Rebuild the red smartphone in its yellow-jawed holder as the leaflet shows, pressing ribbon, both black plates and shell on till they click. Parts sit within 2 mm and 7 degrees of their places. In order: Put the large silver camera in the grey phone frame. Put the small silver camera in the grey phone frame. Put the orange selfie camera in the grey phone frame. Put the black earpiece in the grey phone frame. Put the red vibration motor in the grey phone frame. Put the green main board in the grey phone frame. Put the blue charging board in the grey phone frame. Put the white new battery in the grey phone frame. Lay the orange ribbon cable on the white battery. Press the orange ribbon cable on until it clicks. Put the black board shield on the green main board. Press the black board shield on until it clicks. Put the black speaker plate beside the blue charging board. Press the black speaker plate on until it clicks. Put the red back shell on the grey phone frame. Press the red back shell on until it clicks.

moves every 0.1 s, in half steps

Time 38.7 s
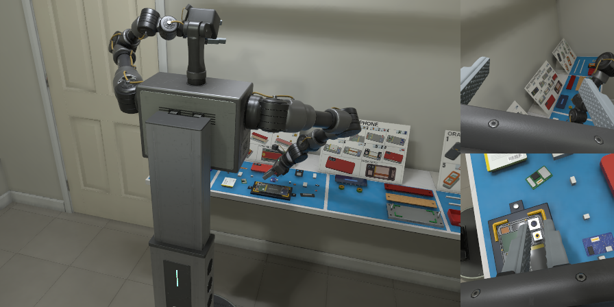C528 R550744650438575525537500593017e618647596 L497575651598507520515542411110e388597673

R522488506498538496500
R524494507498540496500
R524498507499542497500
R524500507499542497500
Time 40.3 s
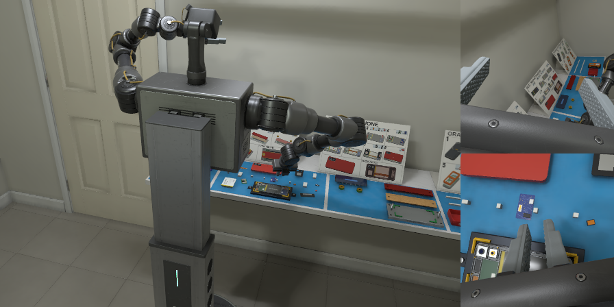C528 R570742655497581558600501504017e622652585 L497575651598507520515542411110e388596673

R526500503497542498500
R526500503497542501500
R526500503497540501500
R526500503496542500500
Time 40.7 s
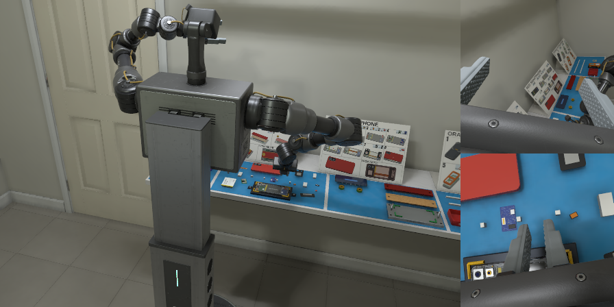C528 R575743656513583555597501475017e620654589 L497575651598507520515542411110e388596673

R526500503496542500500
R526500503496542500500e474508541
R524500502496542502500e470510540
R525500505496542502500
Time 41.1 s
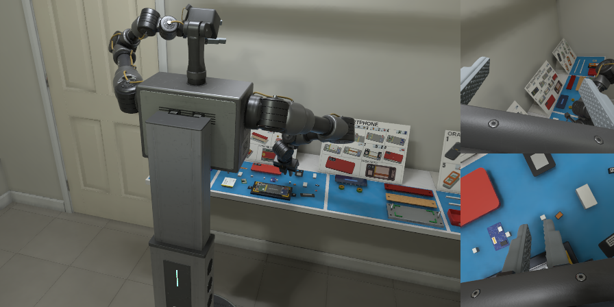C528 R580742656527584547586501448017e615656596 L497575651598507520515542411110e388596673

R526502503496542500500
R527502502496542500500
R525502501496540502500
R525504501496542502500e472496540
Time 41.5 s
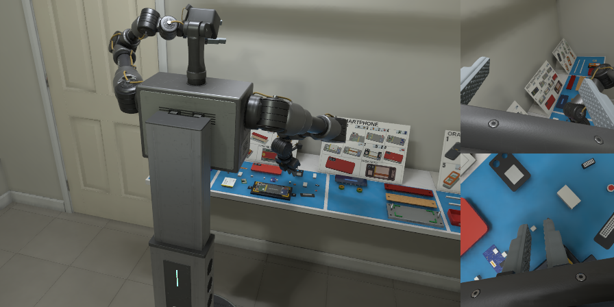C528 R585743657538585536568501426017e609658602 L497575651598507520515542411110e388596673

R523508500496542502500e469482549
R522512501496540502500e470478547
R521526500496536502500e471486539
R518538501499530502500e473496531
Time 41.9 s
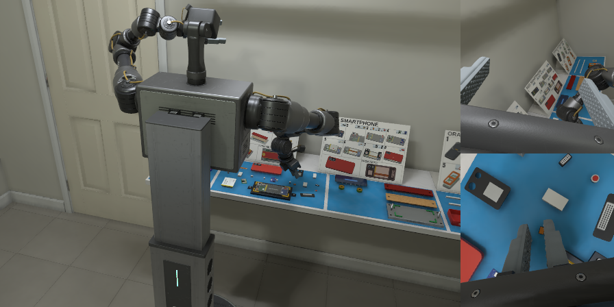C528 R590747657544587523545500411017e603655611 L497574651598507520515542411110e388596673

R512540500499518502500
R504536500
R500522500500502500500
hold
